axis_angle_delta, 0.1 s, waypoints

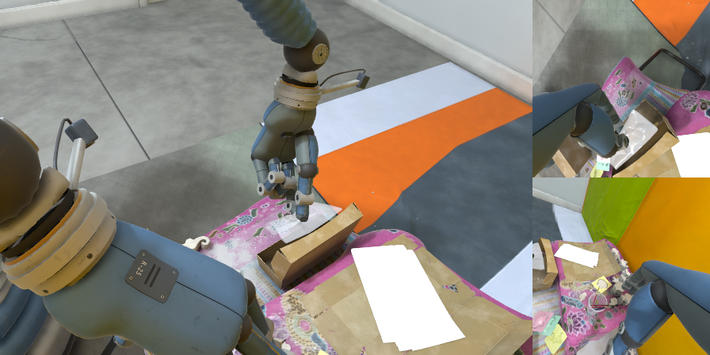R 687 -81 251, 0 0 -100, 100 0 0, 154, tips 26 -17 196, 37 167 198, 7 168 200, -22 168 194. L 755 292 121, 33 -71 -62, 52 -41 75, 0, tips 27 -62 197, 30 -87 199, 11 -71 103, -19 -68 92. Camera 789 -277 741, -13 72 -69, 97 23 5

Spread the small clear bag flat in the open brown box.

right position: 0.1 0.0 0.0; rotation: -0.67 -0.70 -0.23 0.1
left position: 0.3 -0.2 -1.4; rotation: 0.66 0.75 0.02 3.9; gripper: 0.1; thumb: 0.0 -0.1 -0.1; index: 0.0 0.1 0.0; middle: 0.0 0.0 -0.1; ring: 0.0 0.0 -0.1
